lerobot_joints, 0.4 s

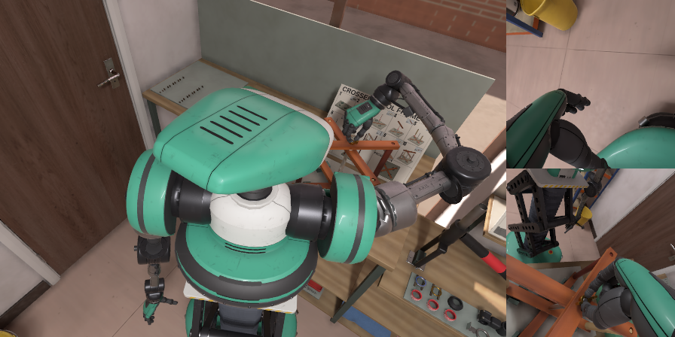R joints 109 65 -101 88 129 -93 -87, 432 -300 1147, 4 -8 -100, -37 93 -9, 0, tips 14 35 123, 17 57 124, 6 44 73, -10 40 65, -21 39 58. L joints -4 9 19 11 2 -17 91, -5 332 445, 5 -47 -88, 40 -80 45, 96, tips 15 12 123, 21 -106 124, 4 -106 125, -13 -107 122, -28 -104 102. Torso joints 355. Base. Camera -362 -20 1829, 66 4 -75, 13 -99 6
{"right_j1.pos": 109.3, "right_j2.pos": 65.0, "right_j3.pos": -101.2, "right_j4.pos": 87.7, "right_j5.pos": 129.2, "right_j6.pos": -93.4, "right_j7.pos": -87.2, "right_grip.pos": 0, "right_thumb_x.pos": 14.3, "right_thumb_y.pos": 35.4, "right_thumb_z.pos": 123.2, "right_index_x.pos": 16.7, "right_index_y.pos": 57.1, "right_index_z.pos": 123.9, "right_middle_x.pos": 6.4, "right_middle_y.pos": 43.6, "right_middle_z.pos": 72.7, "right_ring_x.pos": -9.8, "right_ring_y.pos": 39.9, "right_ring_z.pos": 64.6, "right_little_x.pos": -21.3, "right_little_y.pos": 38.9, "right_little_z.pos": 58.2, "left_j1.pos": -4.3, "left_j2.pos": 8.7, "left_j3.pos": 18.7, "left_j4.pos": 10.9, "left_j5.pos": 2.3, "left_j6.pos": -16.9, "left_j7.pos": 90.6, "left_grip.pos": 100, "left_thumb_x.pos": 15.1, "left_thumb_y.pos": 12.0, "left_thumb_z.pos": 123.1, "left_index_x.pos": 21.1, "left_index_y.pos": -105.7, "left_index_z.pos": 124.2, "left_middle_x.pos": 4.0, "left_middle_y.pos": -106.2, "left_middle_z.pos": 125.3, "left_ring_x.pos": -12.5, "left_ring_y.pos": -106.9, "left_ring_z.pos": 121.5, "left_little_x.pos": -28.1, "left_little_y.pos": -104.4, "left_little_z.pos": 102.2, "t1.pos": 355.1, "forward.pos": 0.0, "left.pos": 0.0, "turn_left.pos": 0.0}

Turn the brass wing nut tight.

{"right_j1.pos": 109.8, "right_j2.pos": 71.7, "right_j3.pos": -100.4, "right_j4.pos": 94.9, "right_j5.pos": 125.7, "right_j6.pos": -82.9, "right_j7.pos": -68.0, "right_grip.pos": 11, "right_thumb_x.pos": 14.8, "right_thumb_y.pos": 29.9, "right_thumb_z.pos": 124.5, "right_index_x.pos": 14.6, "right_index_y.pos": 65.6, "right_index_z.pos": 126.0, "right_middle_x.pos": 6.1, "right_middle_y.pos": 43.7, "right_middle_z.pos": 74.4, "right_ring_x.pos": -10.0, "right_ring_y.pos": 40.0, "right_ring_z.pos": 66.3, "right_little_x.pos": -21.5, "right_little_y.pos": 39.0, "right_little_z.pos": 59.8, "left_j1.pos": -4.4, "left_j2.pos": 8.7, "left_j3.pos": 18.8, "left_j4.pos": 10.9, "left_j5.pos": 2.4, "left_j6.pos": -16.9, "left_j7.pos": 90.4, "left_grip.pos": 100, "left_thumb_x.pos": 15.0, "left_thumb_y.pos": 12.0, "left_thumb_z.pos": 123.1, "left_index_x.pos": 21.1, "left_index_y.pos": -105.6, "left_index_z.pos": 124.2, "left_middle_x.pos": 4.0, "left_middle_y.pos": -106.2, "left_middle_z.pos": 125.3, "left_ring_x.pos": -12.6, "left_ring_y.pos": -106.9, "left_ring_z.pos": 121.5, "left_little_x.pos": -28.2, "left_little_y.pos": -104.4, "left_little_z.pos": 102.2, "t1.pos": 355.0, "forward.pos": 0.0, "left.pos": 0.0, "turn_left.pos": 0.0}
